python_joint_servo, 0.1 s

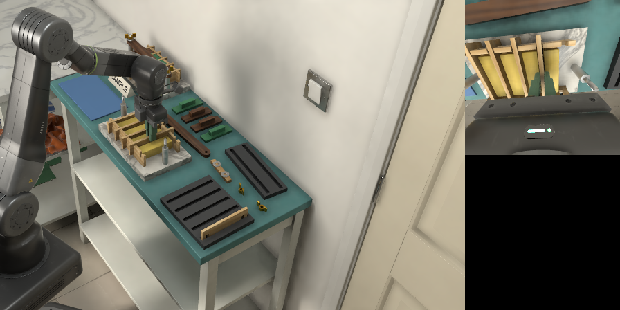R joints -3 33 87 0 60 20, 543 -39 71, 0 0 -100, -29 -96 0, 7. Torso joints 399. Base. Camera -471 -981 1234, 63 40 -66, 59 -80 7
arm.servo_j([-0.056, 0.574, 1.517, -0.001, 1.052, 0.349])
arm.gripper.move(0.007)
torso.move(0.399)
base.move(0.000, 0.000, 0.000)

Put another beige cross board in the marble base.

arm.servo_j([-0.057, 0.582, 1.524, -0.002, 1.036, 0.351])
arm.gripper.move(0.000)
